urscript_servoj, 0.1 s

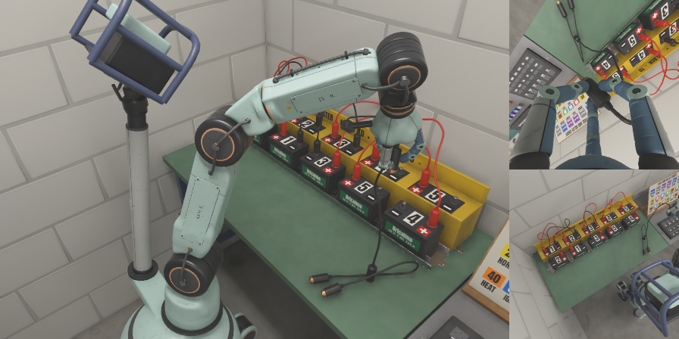R joints 54 3 59 28 104 -62, 354 -248 450, 30 10 -95, 91 29 31, 21, tips 0 -18 145, 17 7 145, -18 7 145. Torso joints 126. Base. Camera -265 -626 949, 45 65 -61, 80 -60 -5
servoj([0.9366, 0.0444, 1.0274, 0.4840, 1.8078, -1.0785])
rq_move(218)
set_thumb([0.000, -0.018, 0.145])
set_index([0.017, 0.007, 0.145])
set_middle([-0.018, 0.007, 0.145])
set_torso([0.126])
set_base([0.000, 0.000, 0.0000])

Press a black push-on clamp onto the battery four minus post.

servoj([1.0486, 0.0542, 0.9346, 0.6763, 1.8486, -1.0624])
rq_move(245)
set_thumb([0.000, 0.000, 0.137])
set_index([-0.007, -0.005, 0.130])
set_middle([0.007, -0.006, 0.129])
